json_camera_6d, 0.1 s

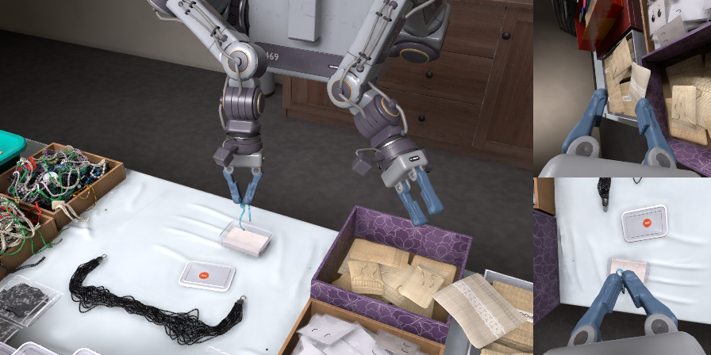R -45 36 974, -2 96 28, -99 -5 10, 1. L 251 53 821, 36 87 -34, -21 43 88, 36. Base. Camera 714, -1 -83 -56
{"right": {"position": [-0.045, 0.036, 0.974], "rotation": [-0.109, 0.280, -0.954, -0.994, -0.054, 0.097], "gripper": 0.001}, "left": {"position": [0.251, 0.053, 0.821], "rotation": [-0.910, 0.242, -0.337, -0.212, 0.428, 0.879], "gripper": 0.036}, "base": [0.000, 0.000, 0.000]}

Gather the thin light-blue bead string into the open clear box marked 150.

{"right": {"position": [-0.044, 0.041, 0.978], "rotation": [-0.109, 0.280, -0.954, -0.994, -0.055, 0.097], "gripper": 0.000}, "left": {"position": [0.251, 0.058, 0.823], "rotation": [-0.910, 0.242, -0.337, -0.212, 0.428, 0.879], "gripper": 0.036}, "base": [0.000, 0.000, 0.000]}
